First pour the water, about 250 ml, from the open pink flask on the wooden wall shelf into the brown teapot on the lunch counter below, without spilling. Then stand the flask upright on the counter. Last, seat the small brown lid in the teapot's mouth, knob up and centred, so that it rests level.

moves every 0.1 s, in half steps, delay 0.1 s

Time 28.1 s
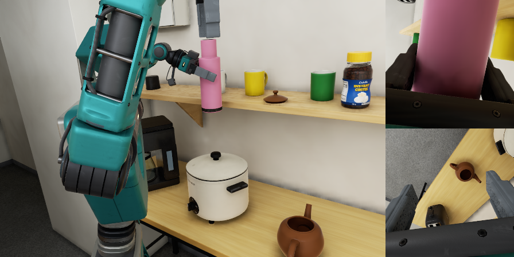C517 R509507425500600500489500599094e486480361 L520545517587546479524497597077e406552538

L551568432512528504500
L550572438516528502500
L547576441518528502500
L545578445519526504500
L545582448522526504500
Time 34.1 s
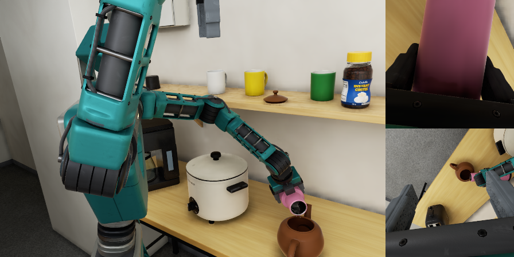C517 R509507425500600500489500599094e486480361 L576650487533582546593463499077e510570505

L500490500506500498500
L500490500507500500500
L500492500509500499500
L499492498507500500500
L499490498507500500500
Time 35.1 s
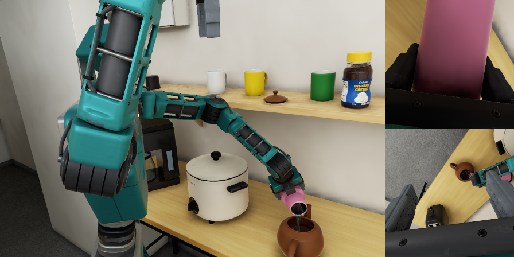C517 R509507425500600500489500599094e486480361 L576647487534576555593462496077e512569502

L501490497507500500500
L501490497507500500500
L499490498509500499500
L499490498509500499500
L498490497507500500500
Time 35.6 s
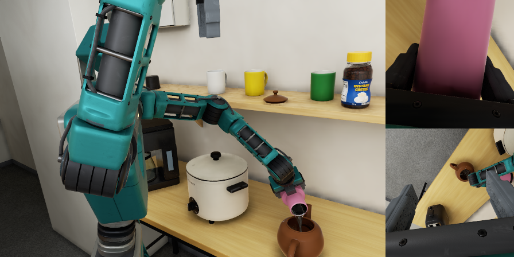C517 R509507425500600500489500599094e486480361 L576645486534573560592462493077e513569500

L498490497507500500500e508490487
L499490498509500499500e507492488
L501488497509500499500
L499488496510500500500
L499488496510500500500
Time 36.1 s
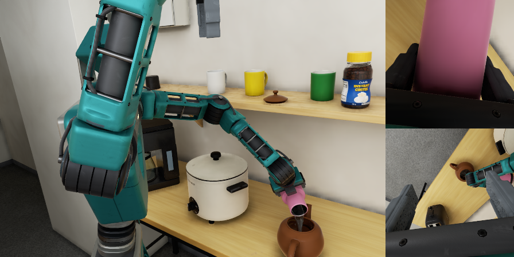C517 R509507425500600500489500599094e486480361 L576643486534567565592463490077e515568497

L499486496512500499500
L499486496512500499500
L499488496512500499500
L499488496511500498500
L498488494511500498500
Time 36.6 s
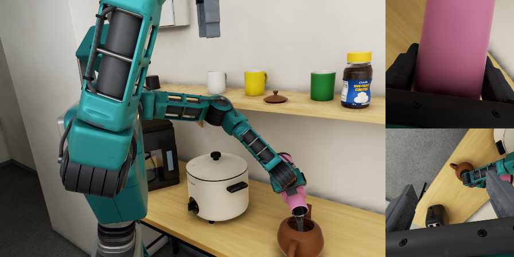C517 R509507425500600500489500599094e486480361 L576640485534561572592464487077e516568493

L499488496510500500500
L499490496510500500500
L499492496507500500500
L498494497504500499500
hold
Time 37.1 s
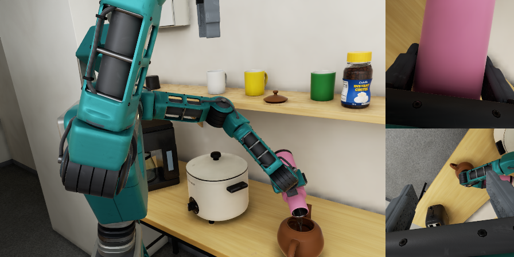C517 R509507425500600500489500599094e486480361 L576637484535554577592465483077e517568489

hold
hold
hold
hold
hold
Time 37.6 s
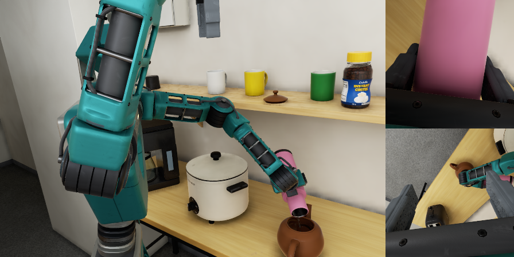C517 R509507425500600500489500599094e486480361 L576637483535554577592464483077e517568489

hold
hold
L500498500
hold
hold
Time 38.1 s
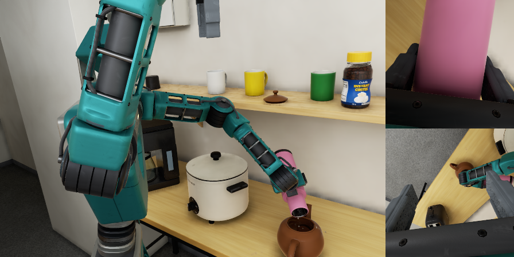C517 R509507425500600500489500599094e486480361 L576637483535554577592464483077e517568489

hold
hold
hold
hold
hold
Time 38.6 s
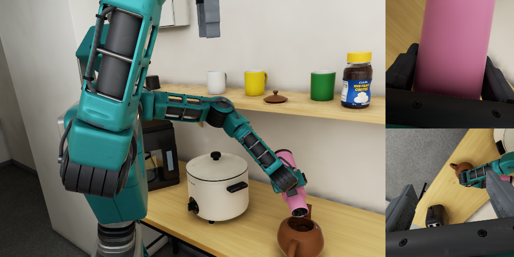C517 R509507425500600500489500599094e486480361 L576637484535554577592464483077e517568489

hold
hold
hold
hold
hold
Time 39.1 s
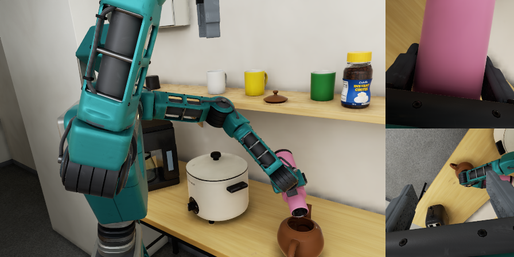C517 R509507425500600500489500599094e486480361 L576637484535554577592464483077e517568489

hold
hold
hold
hold
hold
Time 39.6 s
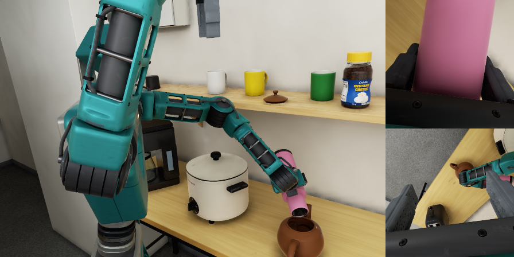C517 R509507425500600500489500599094e486480361 L576637483535554577592464483077e517568489

hold
hold
hold
hold
hold
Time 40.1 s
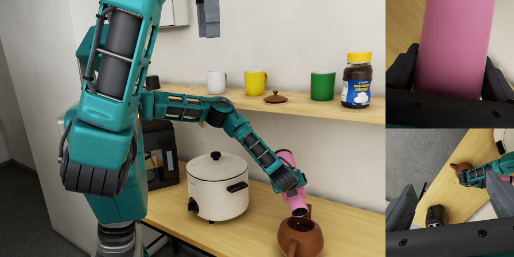C517 R509507425500600500489500599094e486480361 L576637483535554577592464483077e517568489

hold
hold
hold
hold
hold
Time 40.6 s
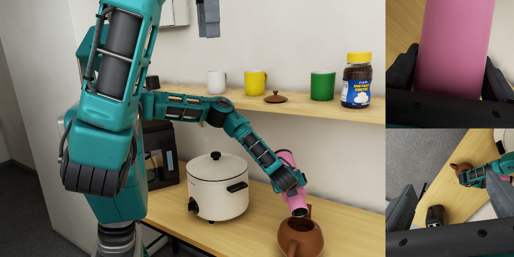C517 R509507425500600500489500599094e486480361 L576637483535554577592464483077e517568489

hold
hold
hold
hold
hold
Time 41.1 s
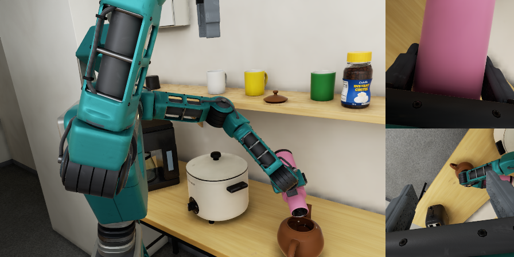C517 R509507425500600500489500599094e486480361 L576637483535554577592464483077e517568489

hold
hold
hold
hold
hold
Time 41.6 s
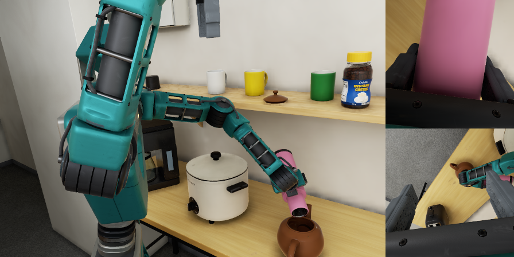C517 R509507425500600500489500599094e486480361 L576637483535554577592464483077e517568489

hold
hold
hold
hold
hold
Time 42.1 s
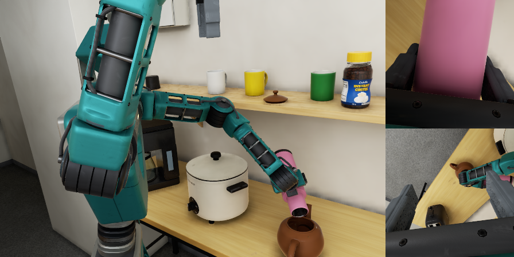C517 R509507425500600500489500599094e486480361 L576637483535554577592464483077e517568489

hold
hold
hold
hold
hold
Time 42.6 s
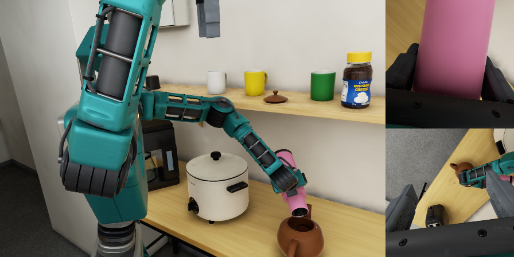C517 R509507425500600500489500599094e486480361 L576637483535554577592464483077e517568489

hold
hold
hold
hold
hold
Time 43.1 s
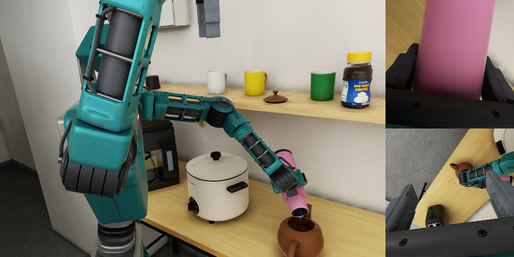C517 R509507425500600500489500599094e486480361 L576637483535554577592464483077e517568489

hold
hold
hold
hold
hold
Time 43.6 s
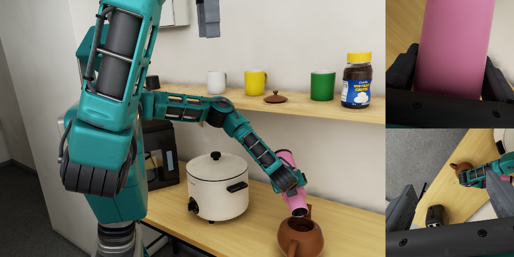C517 R509507425500600500489500599094e486480361 L576637483535554577592464483077e517568489

hold
hold
hold
hold
hold
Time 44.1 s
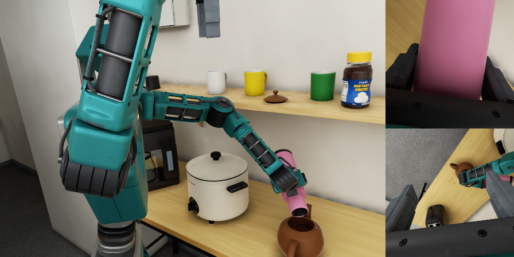C517 R509507425500600500489500599094e486480361 L576637483535554577592464483077e517568489

hold
hold
hold
hold
hold
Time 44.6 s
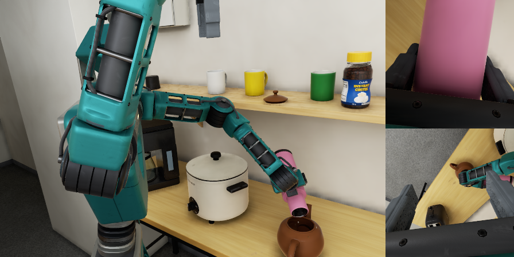C517 R509507425500600500489500599094e486480361 L576637483535554577592464483077e517568489

hold
hold
hold
L501504502496500501500
L501510504488500501500
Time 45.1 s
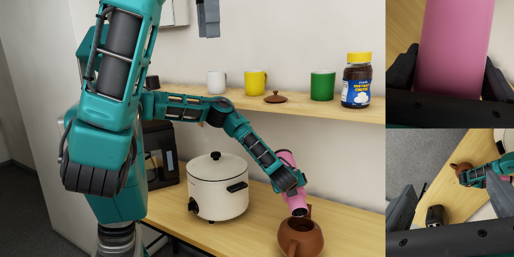C517 R509507425500600500489500599094e486480361 L576637483535554577592464483077e517568489

L500516507481500501500
L501520509474500501500
L500526510468500502500
L498530508465502502500
L499530506463500503500
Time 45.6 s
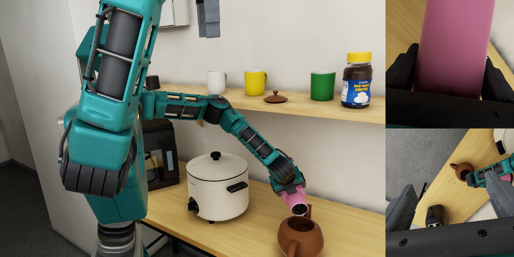C517 R509507425500600500489500599094e486480361 L576644486534572561592463492077e514568498

L501528502463500503500e480498542
L499526498464500500500e479500541
L499520496464500500500e478504539
L498512494463500503500e477504537
L501504494465500502500e476502536
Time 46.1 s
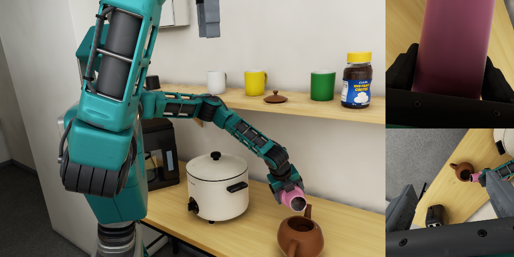C517 R509507425500600500489500599094e486480361 L576651486533588535593463504077e508569510

L508500497468492495500
L517494503473482489500
L523492509478476486500
L527490511482474483500
L528488510482474483500
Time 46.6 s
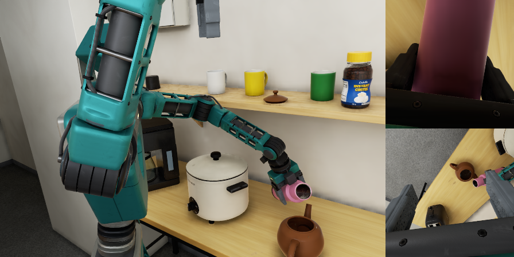C517 R509507425500600500489500599094e486480361 L579651486537592512589462525077e503571517

L528490510479474483500
L528492510479474483500
L528490510479474483500
L526490509480474485500
L528490510480474485500e495504503
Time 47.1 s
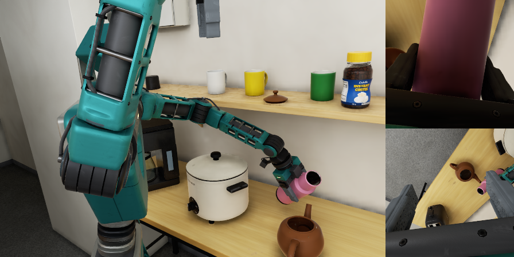C517 R509507425500600500489500599094e486480361 L588649489550586504570457557077e500573519

L530490509479474483500
L530492509479476483500
L530494509477476484500
L531492506477476484500
L531494506479474483500
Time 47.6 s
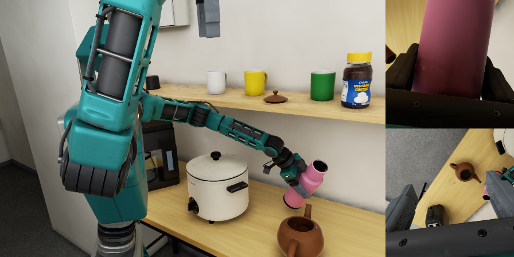C517 R509507425500600500489500599094e486480361 L597647492562578500547463580077e499577519

L532494505479474483500
L531496503479476483500
L531494506477476484500
L531494506477476484500
L531496506477476484500
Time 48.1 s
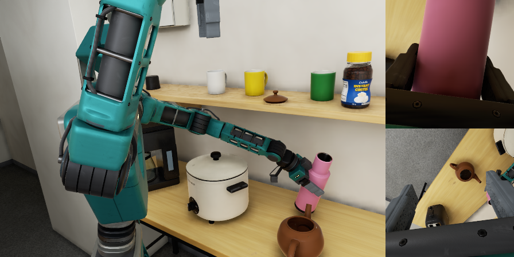C517 R509507425500600500489500599094e486480361 L606646493574567501520477595077e499583515

L531496506477474484500
L529494507478474486500
L526496506481478486500
L522500504482482488500
L513514501488490493500
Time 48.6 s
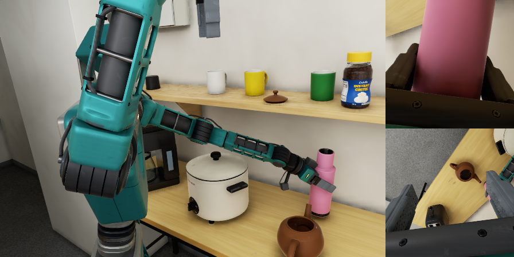C517 R509507425500600500489500599094e486480361 L614646495582557506496496600077e500590507

L504526502496496498500
L499524503
L499516498
L499508498
hold
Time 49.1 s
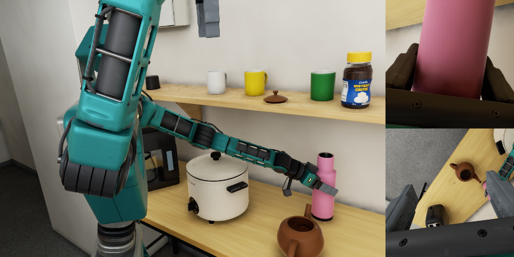C517 R509507425500600500489500599094e486480361 L615650495583555506492500600077e501592501

hold
hold
hold
hold
hold
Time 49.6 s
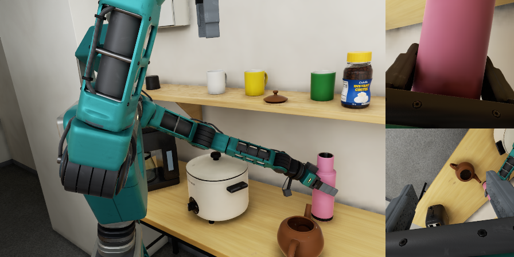C517 R509507425500600500489500599094e486480361 L615650495583555506492500600077e501593501

hold
hold
hold
hold
hold
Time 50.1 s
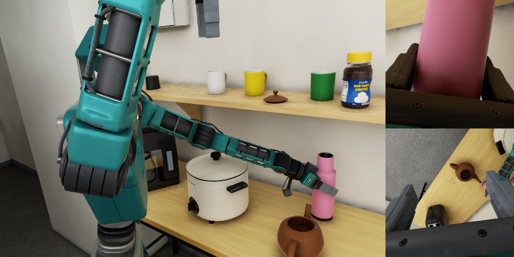C517 R509507425500600500489500599094e486480361 L615650495583555506492500600077e501593501

hold
hold
hold
hold
L500500500500500500500
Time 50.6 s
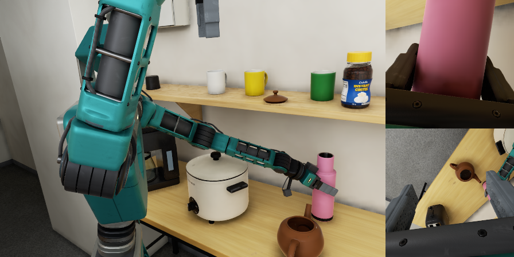C517 R509507425500600500489500599094e486480361 L615650495583555506492500600077e501593501

hold
hold
hold
hold
hold
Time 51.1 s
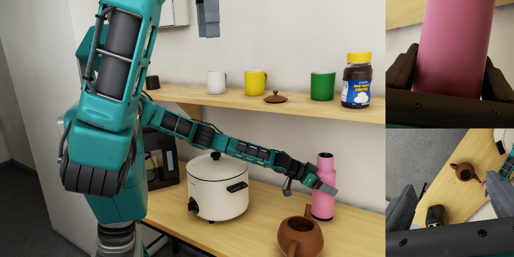C517 R509507425500600500489500599094e486480361 L615650495584555506492500600077e501593501

hold
hold
hold
L500500500500500500517
hold
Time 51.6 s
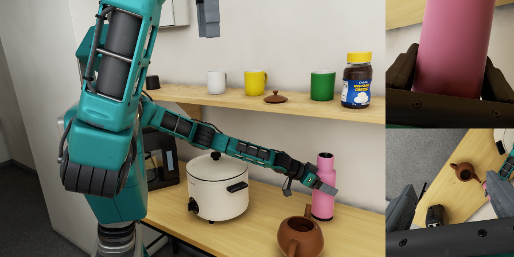C517 R509507425500600500489500599094e486480361 L615650495584555506492500600077e501593501

hold
hold
hold
hold
L496500501
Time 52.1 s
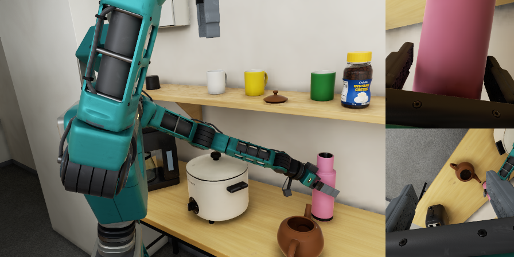C517 R509507425500600500489500599094e486480361 L615650495584555506492500600094e501593501

L484500498
L469498497
L452486496
L442472496
L442464496
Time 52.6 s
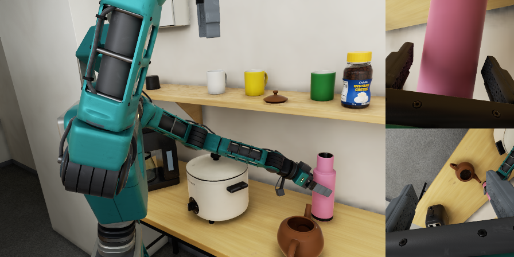C517 R509507425500600500489500599094e486480361 L607648495583555506492500600094e494596508

L449462496
L462470497
L477482498
L490492500
hold
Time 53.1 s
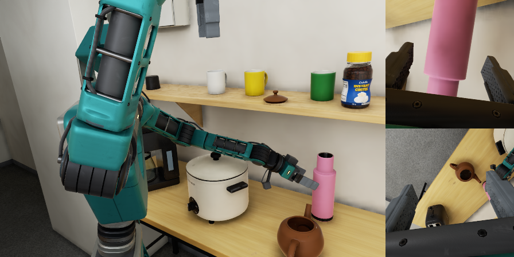C517 R509507425500600500489500599094e486480361 L596640494584555506492500600094e484596519

hold
hold
hold
hold
hold
